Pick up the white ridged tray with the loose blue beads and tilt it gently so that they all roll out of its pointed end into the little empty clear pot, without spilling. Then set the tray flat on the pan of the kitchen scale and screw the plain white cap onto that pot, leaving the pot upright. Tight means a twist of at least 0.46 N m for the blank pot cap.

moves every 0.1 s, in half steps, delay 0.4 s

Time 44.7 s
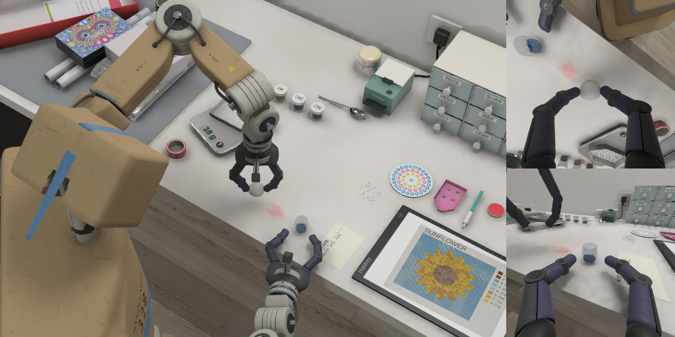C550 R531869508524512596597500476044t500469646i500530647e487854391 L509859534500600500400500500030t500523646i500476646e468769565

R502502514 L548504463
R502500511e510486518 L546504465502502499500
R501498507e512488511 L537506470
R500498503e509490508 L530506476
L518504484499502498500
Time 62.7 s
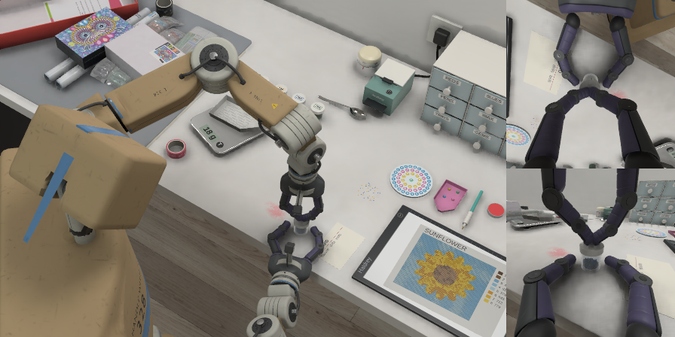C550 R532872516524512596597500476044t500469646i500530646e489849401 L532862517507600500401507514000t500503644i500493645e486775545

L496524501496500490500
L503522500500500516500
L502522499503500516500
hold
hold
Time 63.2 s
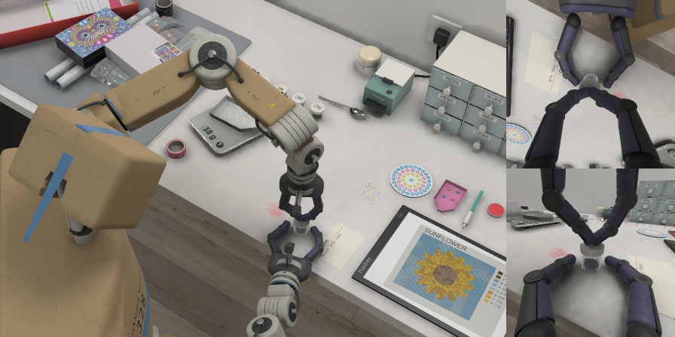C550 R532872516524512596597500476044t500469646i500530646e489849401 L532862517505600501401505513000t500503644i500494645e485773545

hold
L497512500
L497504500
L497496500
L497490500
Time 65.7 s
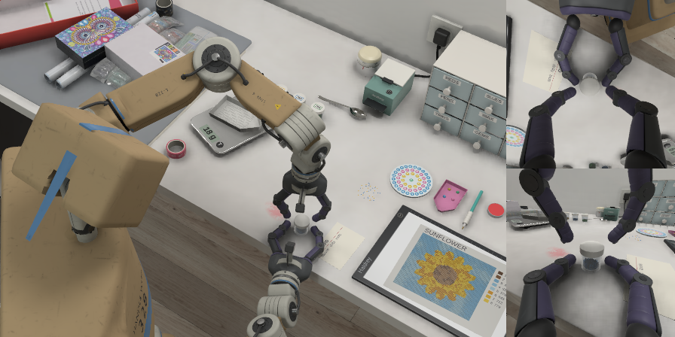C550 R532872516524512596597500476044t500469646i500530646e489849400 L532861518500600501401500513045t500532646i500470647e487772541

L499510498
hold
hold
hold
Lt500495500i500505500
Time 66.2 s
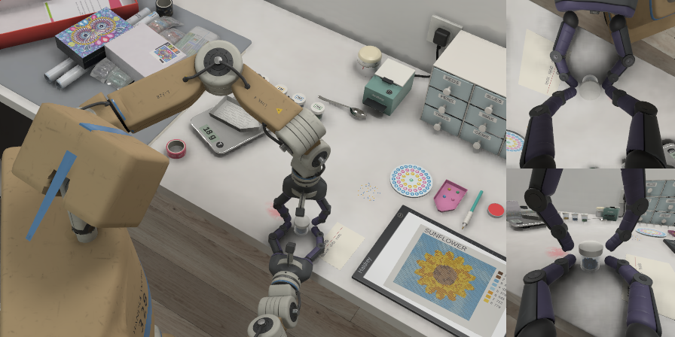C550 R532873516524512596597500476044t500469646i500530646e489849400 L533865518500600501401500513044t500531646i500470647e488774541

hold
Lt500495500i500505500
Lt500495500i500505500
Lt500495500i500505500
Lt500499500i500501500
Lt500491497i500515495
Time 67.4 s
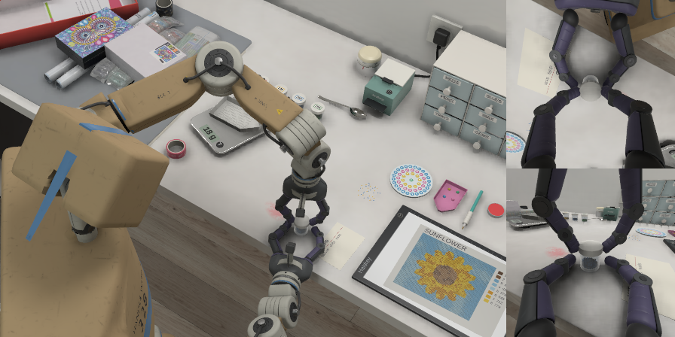C550 R532873516524512596597500476044t500469646i500530646e489849400 L533865518500600501401500513029t500523646i500478646e488775541

L497500497
L497504497
L497504497
L496506498
hold
hold
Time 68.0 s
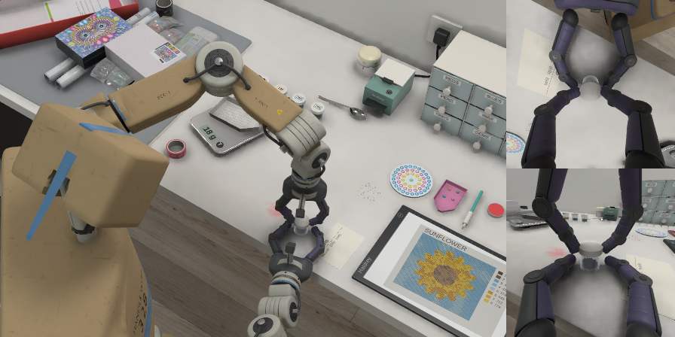C550 R532873516524512596597500476044t500469646i500530646e489849400 L533866518500600501401500513028t500522645i500478646e488775541

Rt500504500i500496500
hold
Rt500504500i500496500
Rt500504500i500496500
Rt500504500i500496500
Rt500504500i500496500
Rt500504500i500496500
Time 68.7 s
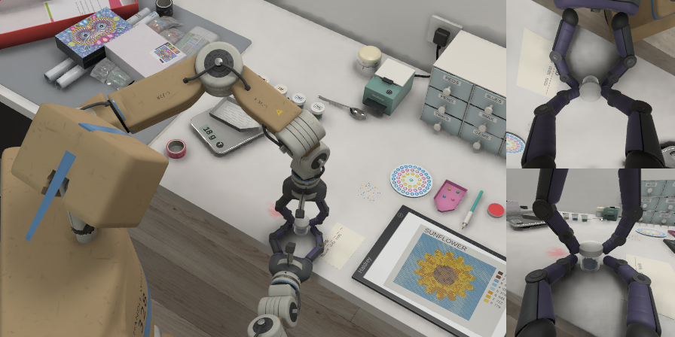C550 R532873516524512596597500476038t500472646i500527646e489849400 L533866518500600501401500513028t500522645i500478646e488775541

Rt500504500i500496500
Rt500499500i500496500
Rt500508497i500488496
Rt500518493i500475489
Rt500526488i500465481
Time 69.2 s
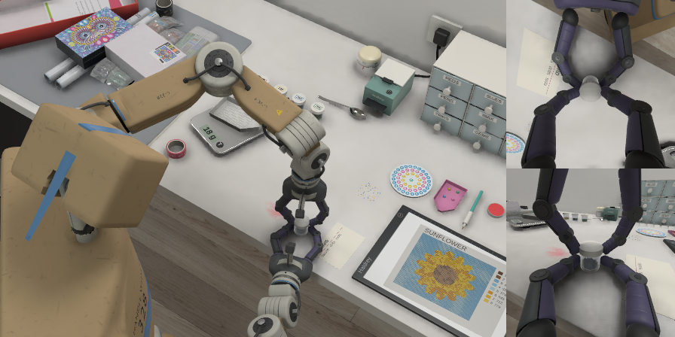C550 R532873516524512596597500476028t500477646i500522646e489849400 L533866518500600501401500513028t500522645i500478646e488775541

Rt500525489i500466482
Rt500525489i500465482
hold
hold
hold
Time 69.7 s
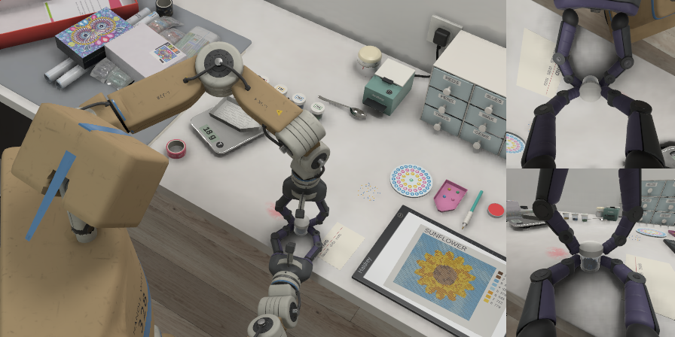C550 R532873516524512596597500476023t500479645i500520646e489849400 L533866518500600501401500513028t500522645i500478646e488775541

hold
L497504497500514500500
L496506498500532500500
L497506500500558500500e502494490
L497506500501580502500
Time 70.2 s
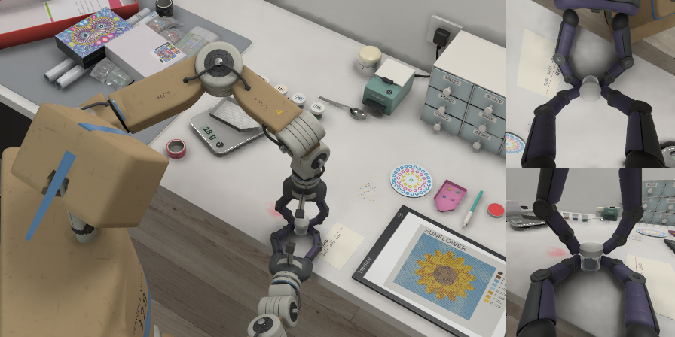C550 R532873516524512596597500476023t500480645i500520646e489849401 L533866518500600501401500513028t500522645i500478646e488775541

L496504498501596502500
L496504498500600500500e502502499
L496506498500604500500
L496506498501604502500e504512499
L496506498501602502500
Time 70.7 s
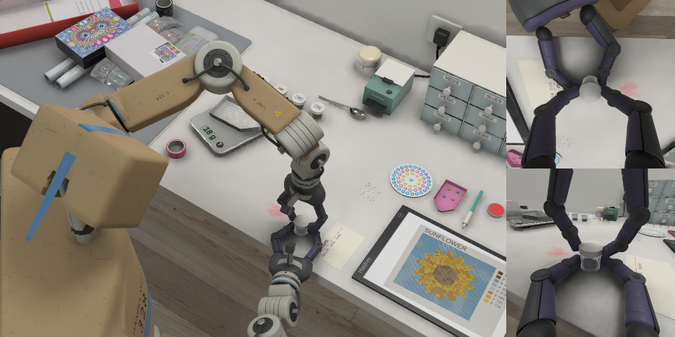C550 R532873516524512596597500476023t500480645i500520646e489850400 L533866517501600501419500559028t500522645i500478646e488773540

L497506500500604500500e504512499
L496506498500604500500
L494506500501604502500e505508496
L496506498501604502500
L497506500500602500500e505510496
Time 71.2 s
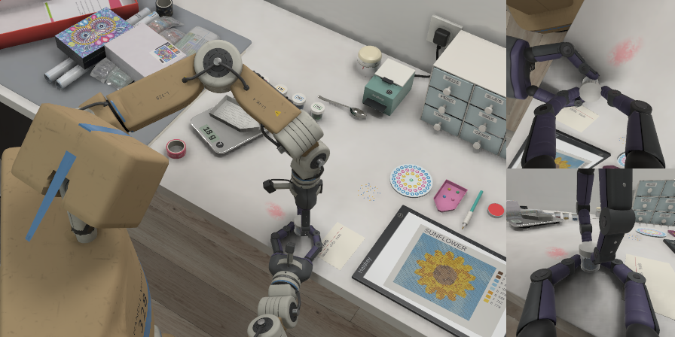C550 R532872516524512596597500476023t500480645i500520646e489850400 L533866517501600500503500600028t500522645i500478646e487772540

L494506500500602500500e504514499
L494506500501602502500
L497506500501602502500e505506493
L497506500500604500500e504512499
L496506501500606500500
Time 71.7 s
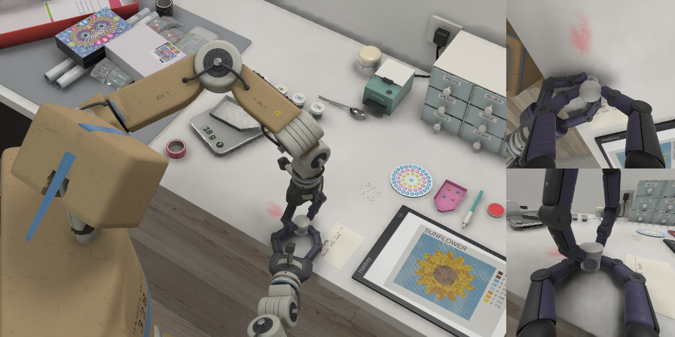C550 R532873516524512596597500476023t500480645i500520646e489849400 L533866517500600499584500554028t500522645i500478646e488773540

L496506501502604499500e505508496
L496504498502600499500
L496504501500590500500e505510496
L496504501501568502500
L497504500500544500500
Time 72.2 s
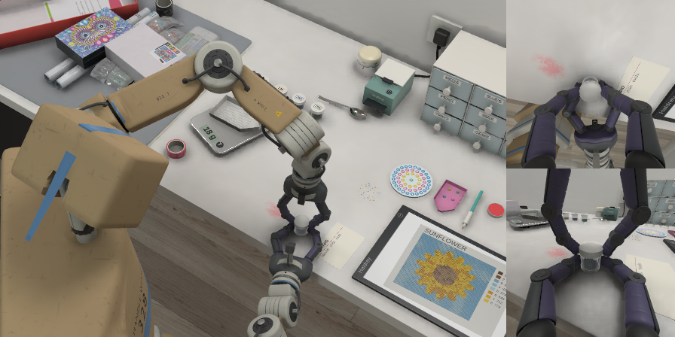C550 R532872516524512596597500476023t500480645i500520646e489850400 L533866517500600499592500461028t500522645i500478646e488772539

L497504500500522500500
hold
hold
hold
hold
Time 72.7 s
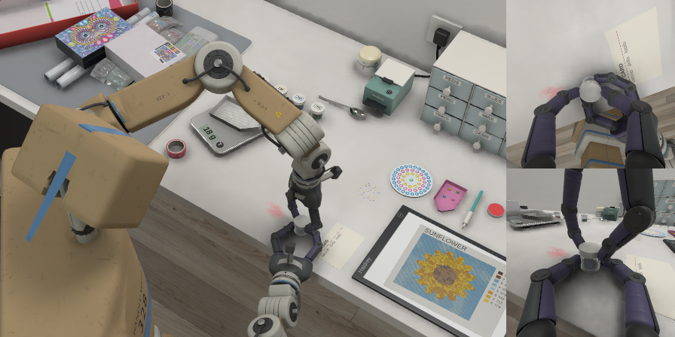C550 R532873516524512596597500476023t500480645i500520646e489850400 L533866517500600500552500414028t500522645i500478646e488772539

R497500497 L496510501500548500500e504514502
R497502497 L496514501500594500500e507518496
R497504497 L497516500501606502500e506512495
R497506497 L497518500501598502500e505506493
R497508497 L497516500500562500500
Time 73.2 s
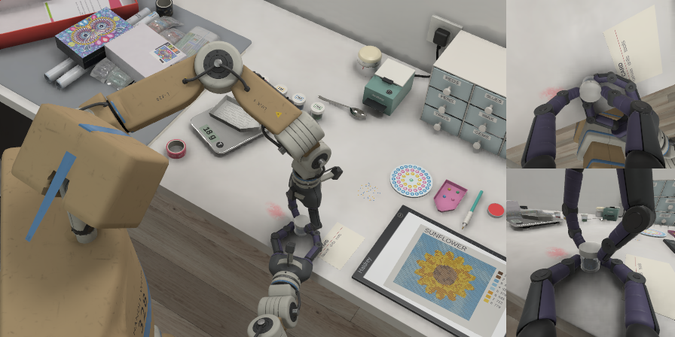C550 R532873516524512596597500476023t500480645i500520646e489850400 L533866517500600499547500412028t500522645i500478646e488772539

L496516501
hold
L496516501501504502500
hold
hold
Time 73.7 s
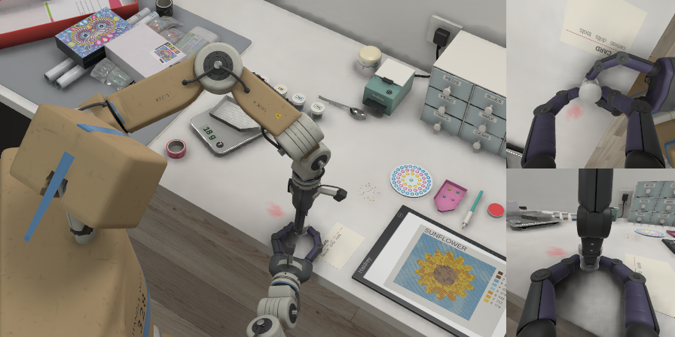C550 R533873516525511596597500475023t500478646i500518644e489849401 L533867517500600500476500403028t500522645i500477645e488772539

Ri500467484 L497514500t500476490i500535484
R496502498t500523490i500472487 L497506500t500488496i500518494
R496498498t500511496i500487496 L496498498t500501500i500500501
Rt500498499i500504501 Lt500502500i500498500
Rt500495500i500509502 L497500497
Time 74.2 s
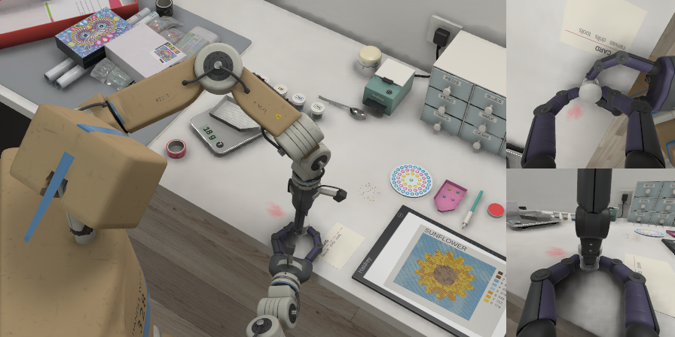C550 R533873516525511596597500475023t500478646i500518644e488849401 L533867517500600500475500403028t500522645i500478645e488772538

R496498498t500495500i500510502 Lt500501500
Rt500495500i500509502
Rt500498500i500503501
hold
Rt500501500
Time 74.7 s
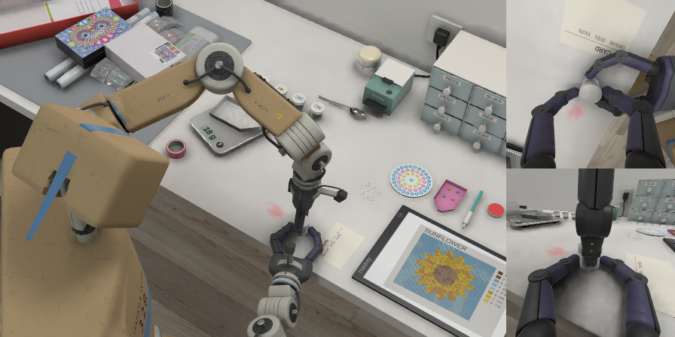C550 R532873516524512596597500476031t500475646i500523645e489850400 L533867517499600500473500404034t500525645i500475646e488772538

Rt500499500i500501500 Lt500504500i500496500
Lt500506501i500494501
hold
hold
hold
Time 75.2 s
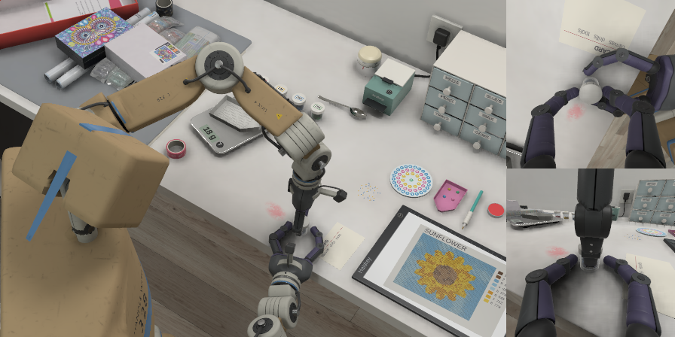C550 R532873516524512596597500476039t500472646i500528647e489850400 L533867517499600500473500404035t500526645i500475646e488772538

hold
R498496494t500493500i500507500 L496492498t500507500i500493500
R495494488t500491500i500509500 L496484498t500512500i500488500
R494492481e506504479 L499472498
R492492473e506508471 L499462498
R489490467 L496452495
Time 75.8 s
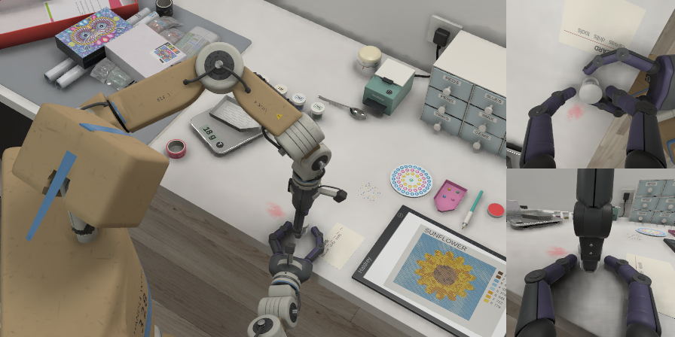C550 R532873516524512596597500476042t500471646i500529647e489850400 L533867517499600500473500404046t500532646i500469647e488772538

R488488462 L491444492
R487482455 L484440488
R488476452 L480440486
R487476455 L482452489
R488478460 L488470492
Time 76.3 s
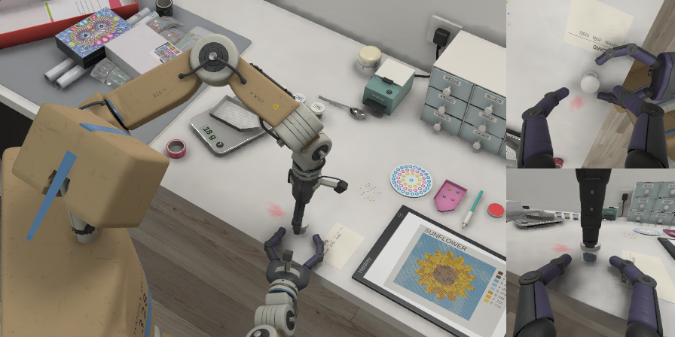C550 R531871510524512596597500476059t500462646i500538647e489852393 L532858517500600500473500404069t500543646i500458647e486767538

R492484470
R495488483 L497494497
R496494493
hold
hold
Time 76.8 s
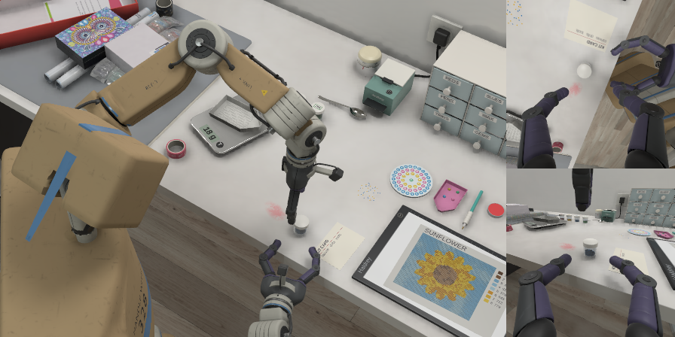C550 R528866498524512596597500476059t500462646i500538647e487856380 L529846514500600500473500404069t500543646i500458647e482759539

hold
hold
hold
hold
hold
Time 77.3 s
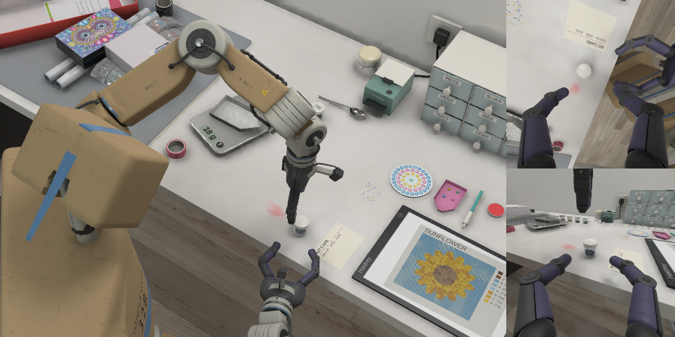C550 R527865497524512596597500476059t500462646i500538647e487856378 L529846514499600500473500404069t500543646i500458647e482759538

hold
hold
hold
hold
hold
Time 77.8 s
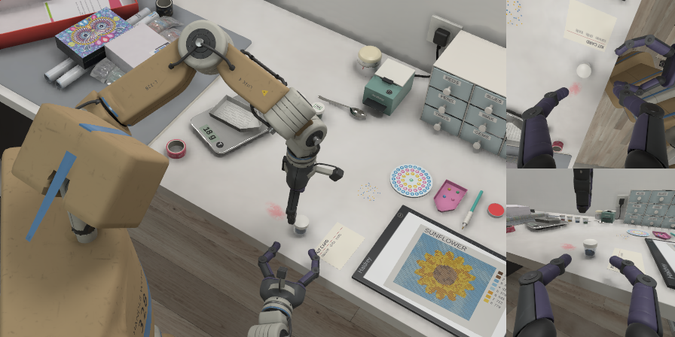C550 R527865497524512596597500476059t500462646i500538647e487856378 L529846514499600500473500404069t500543646i500458647e482759538

done
